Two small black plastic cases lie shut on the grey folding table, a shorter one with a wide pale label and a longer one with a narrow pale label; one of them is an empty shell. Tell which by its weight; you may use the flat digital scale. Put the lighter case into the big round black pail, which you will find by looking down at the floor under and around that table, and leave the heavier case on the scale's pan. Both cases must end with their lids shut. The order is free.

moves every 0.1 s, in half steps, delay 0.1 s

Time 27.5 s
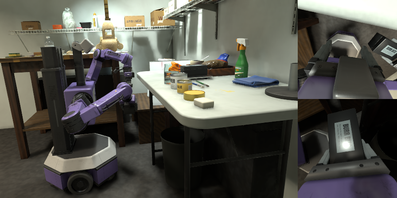C514 R462599592505571570600500493074e404583495 L456578642500600500518500402094e396515700

R500558500e498560500 L500558500e500560500
R500556500e500560500 L500556500e498560500
R500550500e502560500 L500550500e498560500
R500540500e502552500 L500540500e498552500
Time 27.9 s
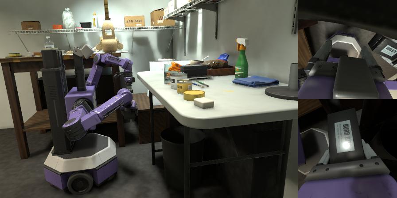C514 R462608592505571570600500493074e404592495 L456586642500600500518500402094e396524700

R500530500e502538500 L500530500e498538500
Re500524500 L500520500e498522500
hold
hold
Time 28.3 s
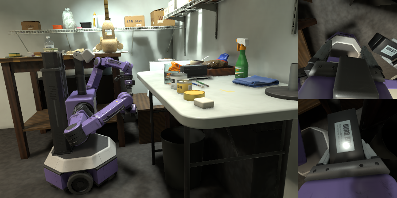C514 R462613592505571570600500493074e405599495 L456591642500600500518500402094e396531700

hold
R500502500
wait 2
R521508496
R547516492500502500500
